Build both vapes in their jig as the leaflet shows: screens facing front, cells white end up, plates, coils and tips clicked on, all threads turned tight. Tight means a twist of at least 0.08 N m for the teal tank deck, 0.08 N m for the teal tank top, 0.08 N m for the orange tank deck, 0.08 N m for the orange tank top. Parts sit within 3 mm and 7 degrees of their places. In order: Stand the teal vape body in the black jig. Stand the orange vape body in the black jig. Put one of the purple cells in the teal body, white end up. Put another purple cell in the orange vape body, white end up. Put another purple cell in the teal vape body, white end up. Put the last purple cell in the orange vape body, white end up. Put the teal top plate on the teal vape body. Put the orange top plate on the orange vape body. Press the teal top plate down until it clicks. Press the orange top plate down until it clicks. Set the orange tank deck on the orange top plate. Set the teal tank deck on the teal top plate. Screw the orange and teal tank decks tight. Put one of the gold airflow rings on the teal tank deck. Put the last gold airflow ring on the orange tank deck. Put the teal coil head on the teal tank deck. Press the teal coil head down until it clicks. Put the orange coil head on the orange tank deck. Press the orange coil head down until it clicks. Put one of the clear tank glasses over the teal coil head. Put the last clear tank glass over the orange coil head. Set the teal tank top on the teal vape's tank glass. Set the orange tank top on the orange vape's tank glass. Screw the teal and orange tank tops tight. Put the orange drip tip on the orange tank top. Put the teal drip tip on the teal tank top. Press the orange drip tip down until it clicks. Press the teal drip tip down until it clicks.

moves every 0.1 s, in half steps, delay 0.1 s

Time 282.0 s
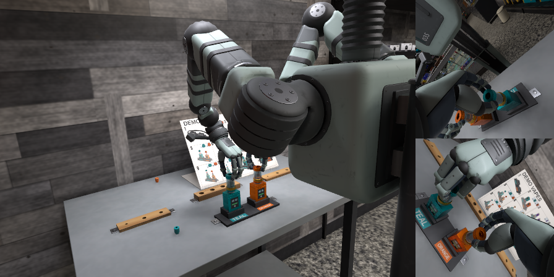C514 R536582456500600500432500573025t512520605i520558605m506558605r491534555e581473449 L511582442500600500432500574024t513480604i520444606m505443605r492466555e498486410

Rt500505499i500498500m499498500 Lt500494499i500503499m500503499
Rt501516495i499493498m499493497r500500498 Lt501483495i499508497m500508497r500500498
Rt503526490i498488496m500487495 Lt503473490i498512495m499513494
Rt503528488i498486495m500485493r500500497 Lt503472489i498514495m499514494r500500498
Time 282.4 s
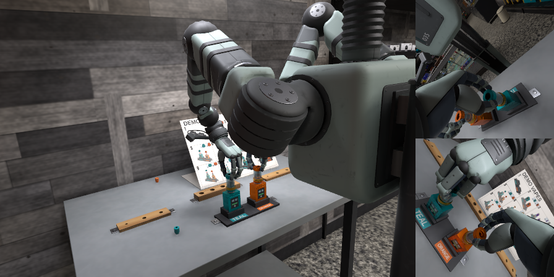C514 R536582456500600500432500573020t512524604i520556605m505557605r491534554e581473449 L511582442500600500432500574019t513477604i520447605m505444605r492466553e498486410

Rt503528489i498486495m500484494 Lt503472489i497515495m499516494r500500498
Rt503527489r500500498 Lr500500498
R502500498r500500498 Lm500516493r500500498
Rr500500498 L502500498r500500498
hold
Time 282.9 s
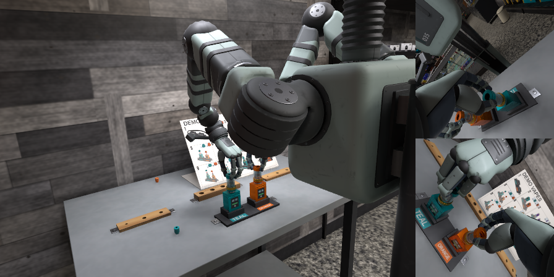C514 R536582456500600500432500573020t512523604i520555605m506557605r491534549e581473449 L511582442500600500433500574019t512478604i520448605m504445605r492466550e498486410

Rr500501498 Lr500500498
hold
Li498513495r500499498
Ri498487496r500501498
hold
R502498498500510500500 L502500500500508500500r500499499
R502498498500528500500 L502500500500526500500
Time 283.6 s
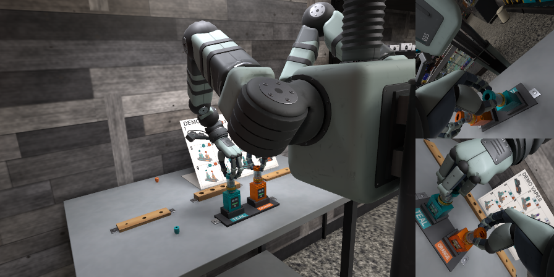C514 R536582456500600500434500575020t512523604i520555605m506557605r491536547e580473448 L511582442500600500434500575019t513477604i520448605m504445605r492465548e498486411

R500500498500542500500 L502500498500542500500
R500500498500552500500t506528489m498484493r500501500 L502498498500552500500
R502500498500544500500 L502498498500544500500
R504498500500526500500 L504498500500524500500t499472488i498514494m501513494
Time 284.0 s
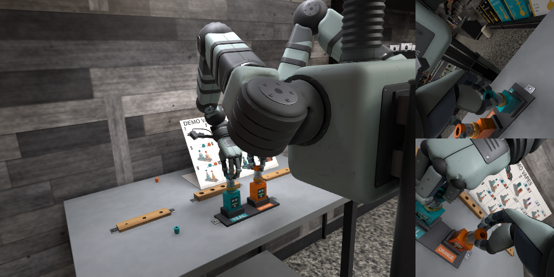C514 R536582456500600500460500592019t507524604i521553605m505557605r491536547e570473439 L511582442500600499461501592018t518477604i519447605m504447605r492464547e509487414

R504498500t512528489
Lt495473488i498515494
hold
Rt514528489 Lt494473489
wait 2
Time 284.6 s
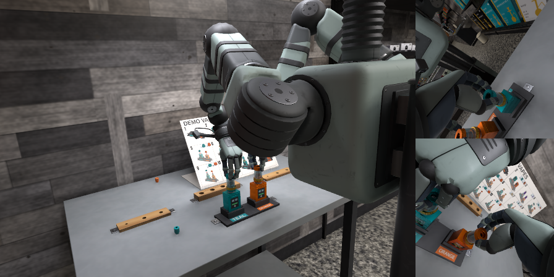C514 R536582456500600500463500593018t507524604i521553605m504557605r491537547e570473438 L511582442500600499463501593018t518477604i519447605m505446605r492464547e510487414

Rt515528488i496487495m500483492 Lt493473489
hold
hold
Rt508515496i498493498m501491497 Lt496486496i499508498m500507498
R502498498t496501500i501498500m500503502 Lt501500500i500500501m500501500
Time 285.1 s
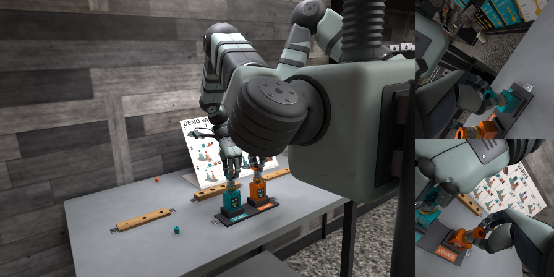C514 R536582456500600500463500593019t512523604i520556605m504553604r491537547e570473438 L511582442500600499463501593018t517477604i519447605m505446605r492464547e510487414

Rt495500499m500504501 L502498498t501500500i500499500m500500499
Ri501499499 L502498498t500501500m500500499
Rt499500499i500499499m500503500 Li500499499m500499499
Ri500500499 Lt499500499m500499500
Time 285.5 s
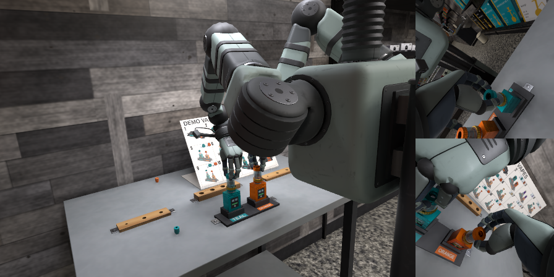C514 R536582456500600500464500593023t508522604i522556605m504558605r491537547e570473438 L511582442500600499464501593022t519480604i520445605m504445605r492464547e510487414

Rt500496500i500504500m500505500 Lt499504499i500495499m500495500
R502498498t503491500i499509500m501508500r500499504 Lt496508500i500491500m500490501r500501504
Rt504491500i498510500m501508500 Lt495508501i500488500r500502505
Rt504494500i498506500m501504500r500499504 Li500494500m501495500r500502506
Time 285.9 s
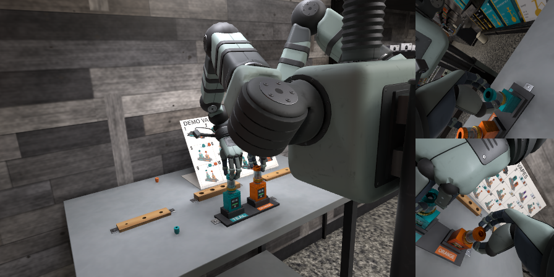C514 R536582456500600500464500593038t510514604i521564605m504565605r491536550e570473438 L511582442500600499464501593037t515486604i520436605m505436605r492465550e510487414

Ri499502500m501500500r500499504 Lt498501500r500501504
Rt501500501r500499504 Lt499500500i500501500r500500503
Rr500499503
Lt499500500
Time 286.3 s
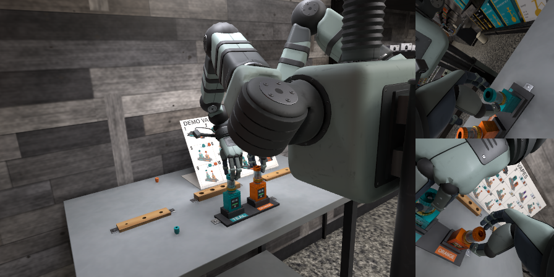C514 R536582456500600500464500593040t512513605i520566605m505565605r491534555e570473438 L511582442500600499464501593040t513487605i520434605m505435605r492466555e510487414

hold
R500500498
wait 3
R502476498t501504500i500497501m500497500 L500478498t500496500i500503500m500503500
R502452498t501505500i500496501m500495500 L498456496500496500500t500495500i500505500m500505500
R502444496i500495500 L492450492502476500500t500495500
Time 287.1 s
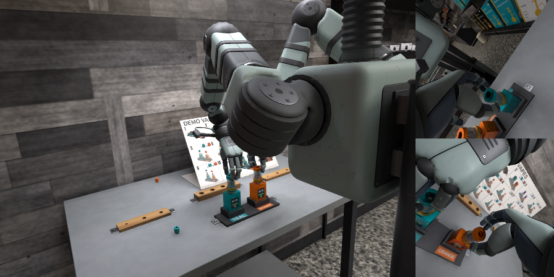C514 R536579456500600500464500593037t512515605i520565605m505564605r491534555e573469437 L511579442500600499464501593037t513486605i520436605m505436605r492466555e509484413

R502452496t500505499i500497499 L485460487502456500500t500493499
R500470498t501513497i499494498m500494498r500500499 L475474487500442500500t500499500
Rt499500500i500499500m499500500r500500501 L469488486498436500500t500495499i500502500m500503500
Rt500497501m500501501 L471492486500436500500t500502500i500501500m500500501
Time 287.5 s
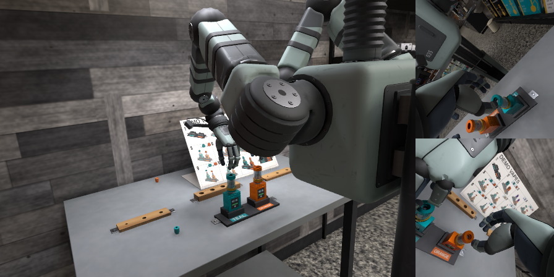C514 R536571456500600500464500593021t513524603i519559604m505558604r491534555e578465436 L507572440500600500431500572028t513480604i520439605m505440605r492466555e496480405

R500500498m500503501 L475492487500442500500m500499500e432492454
R502498496 L485492489500456500500i500499500
Rt500499500 L490494491500470500500
L496498496500484500500
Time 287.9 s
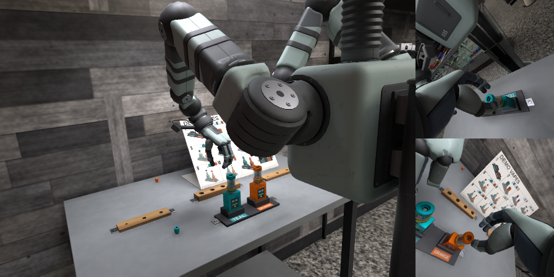C514 R536571456500600500464500593029t513519605i520560605m505561605r491534556e578465435 L502571438501600500412501547030t513482604i520440605m505439605r492466555e485478397

hold
L502500500
hold
B500500501
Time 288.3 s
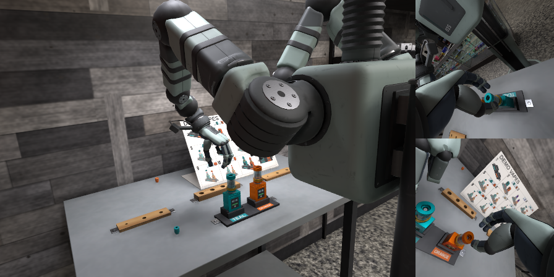C514 R536571456500600500464500593030t513518605i520560605m505561605r491534556e578465435 L502571438501600500410501543030t513482604i520439605m505439605r492466555e484478396

B503501508
B509504520
B516507535
L494502500500500500500 B522510548
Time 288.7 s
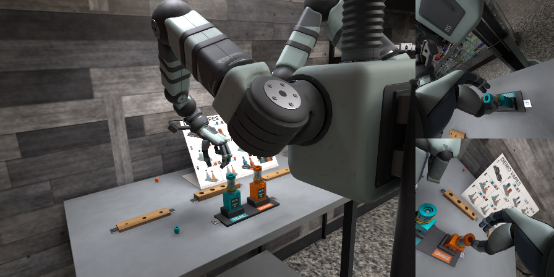C514 R532571456499600500460499592030t513518605i520560605m505561605r491534556e571465438 L498570436500600500408500540030t513482604i520439605m505439605r492466555e480478394

B526512560
L496500498 B529514567
B532515573
B533516575
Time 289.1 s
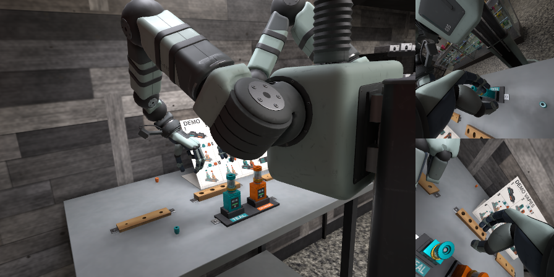C514 R500571452500600500442500582030t513518605i520560605m505561605r491534556e546465442 L471571427500600500402500520030t513482604i520439605m505439605r492466555e465478382

B532516574
B530515570
B528513564
B523511554
